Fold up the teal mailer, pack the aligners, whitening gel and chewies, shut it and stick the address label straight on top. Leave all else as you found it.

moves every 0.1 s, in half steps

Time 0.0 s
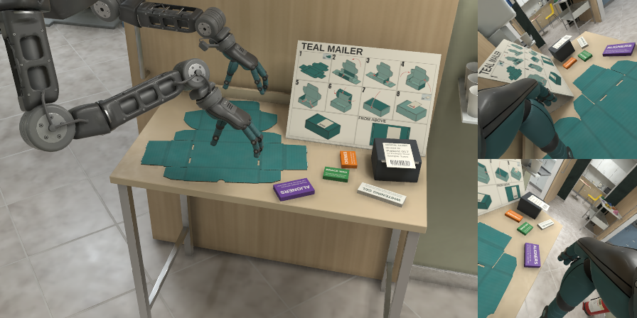C536 R494709549500600501596500473096t515488623i521606624m504606625r487607622e396664501 L501717637500600500404500527096t515512623i521394624m504394625r487393622e397666686

hold
Lm500502500
Li498500500m500519499r500511501
Li496500500m500544485r500542494
Li495500500m501555462r502563467
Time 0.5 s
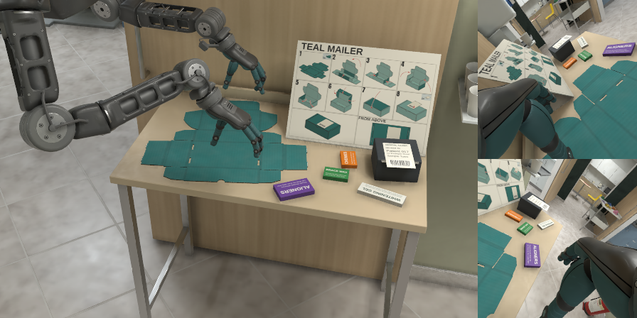C536 R494709549500600501596500473096t515488623i521606624m504606625r487607622e396664501 L501717637500600500404500527085t515512623i518395624m504429617r487424620e397666686

Lm502540457r503550448
Li498500500m502517470r502522456
Lm501504488r501502478
Lm500501494r500500492
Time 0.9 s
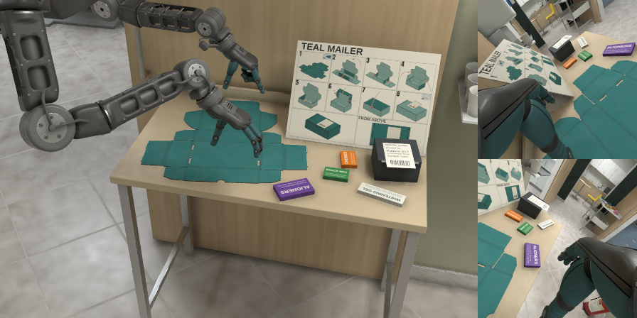C536 R494709549500600501596500473096t515488623i521606624m504606625r487607622e396664501 L501717637500600500404500527072t515512623i515395624m506456579r490460569e397666686

Lm500500495
Rm500498500 Lr500500498
Ri498500500m500481499r500489501
Ri496500500m500456485r500458494
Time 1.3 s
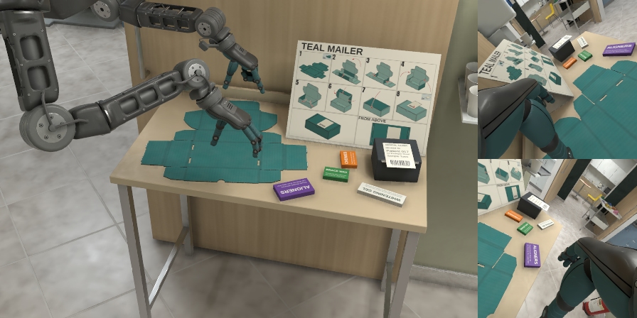C536 R494709549500600501596500473096t515488623i520606624m504593625r487599622e396664501 L501717637500600500404500527072t515512623i515394624m506456574r490460566e397666686

Ri495500500m502445462r502437467
Rm502460457r503450448
Ri498500500m502483470r502479458
Rm501496487r501496480
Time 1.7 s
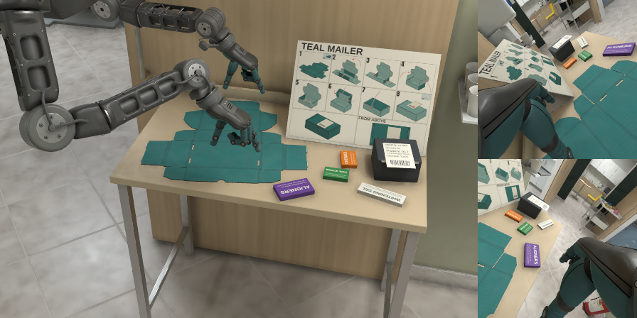C536 R494709549500600501596500473071t515488623i516605624m506544580r490540573e396664501 L501717637500600500404500527072t515512623i515394624m506456574r490460566e397666686

Rm500499494r500499493
Rm500500495r500500495
R500496500r500501496 L500496500
R500484500e500484500 L500484500e500484500
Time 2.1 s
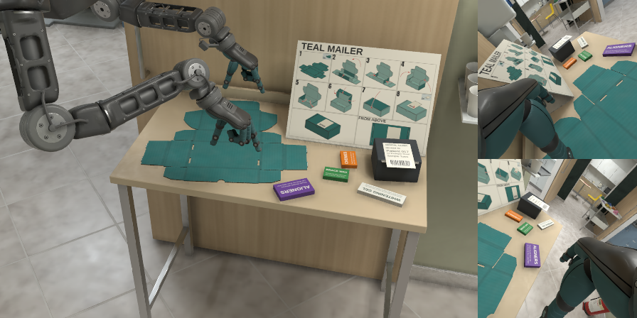C536 R494708549500600501596500473072t515488623i515605624m506544574r490540566e396664501 L501716637500600500404500527072t515512623i515394624m506456574r490460566e397666686

R500470500e500468500 L500470500e500468500
R502456500e500456500 L500456500e500456500
R500448500e502456500 L500448500e500456502
R500446500e502456500 L500446500e500456502
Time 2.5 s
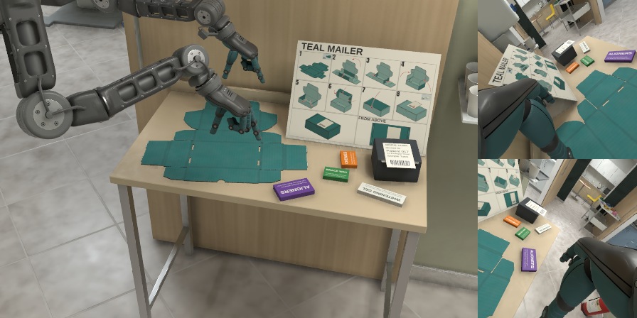C536 R494698549500600501596500473072t515488623i515606624m506544574r490540566e396656501 L501707637500600500404500527072t515512623i515394624m506456574r490460566e397658686

R500454500e500458500 L500454500e500458500
R500460500e500458500 L500460500e500458498
R500458500e500458500 L500460500e500458500
R500458500e500458500 L500460500e500458500
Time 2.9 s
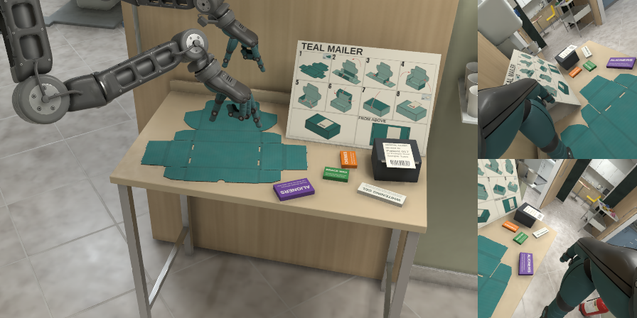C536 R494689549500600501596500473072t515488623i515606624m506544574r490540566e396647501 L501697637500600500404500527072t515512623i515394624m506456574r490460566e397649686

R500458500e500458500 L500458500e500458500
R500460500e500458500 L500460500e500458500
R500462500e500458500 L500462500e500458500
R500470500e498458500 L500470500e500458498
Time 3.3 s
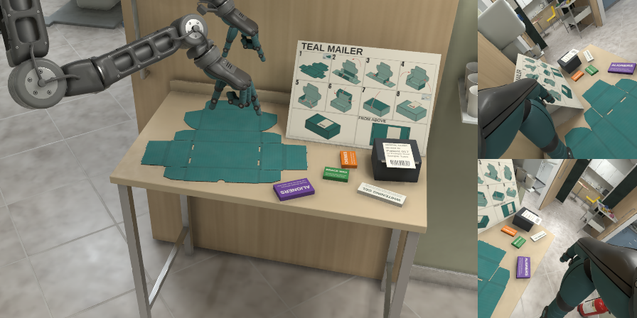C536 R494681549500600501596500473072t515488623i515606624m506544574r490540566e396638501 L501689637500600500404500527072t515512623i515394624m506456574r490460566e397640686

R500484500e498472500 L500482500e500472498
hold
L500500500
hold
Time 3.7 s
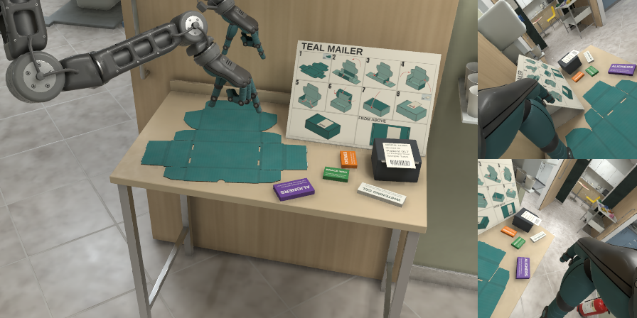C536 R494680549500600501596500473072t515488623i515606624m506544574r490540566e396635501 L501688637500600500404500527072t515512623i515394624m506456574r490460566e397637686

hold
L500500500
L494504499500502502500
L483514495503508504500e492498501
L470528491505518505500e486496500
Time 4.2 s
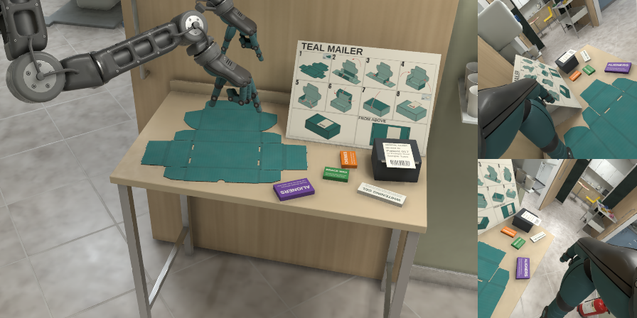C536 R494680549500600501596500473072t515488623i515606624m506544574r490540566e396635501 L499690636499600502405498531072t515512623i515394624m506456574r490460566e397636686

L455542487505526507500e480494499
L441552486505532507500e474490502
L426558482506538509500e468488503
L411564479504542510500e464486502
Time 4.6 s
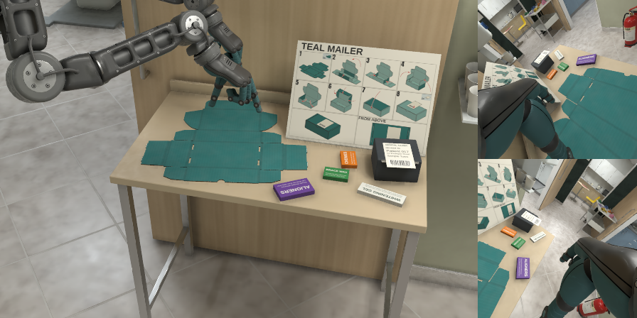C536 R494680549500600501596500473072t515488623i515606624m506544574r490540566e396635501 L485701633494600507416491553072t515512623i515394624m506456574r490460566e391635686

L401568478502546510500e462484502
L391568480501550508500e460482503
L383566479499552506500e458480503
L379562480497550505500e458476503
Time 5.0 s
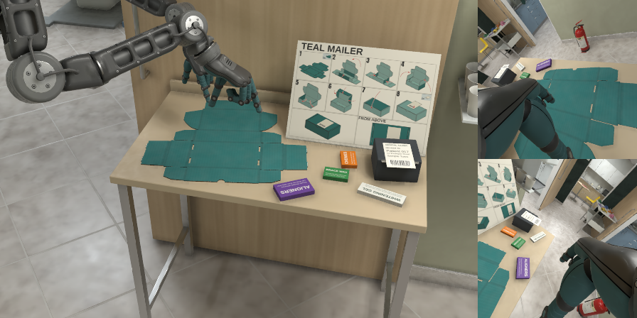C536 R494680549500600501596500473072t515488623i515606624m506544574r490540566e396635501 L462716629492599510440487579072t515512623i515394624m506456574r490460566e383631686

L375556483496548503500e458474503
L378550484496546501500e460474503
L380544486494542499500e462474502
L387534489491538497500e464474502
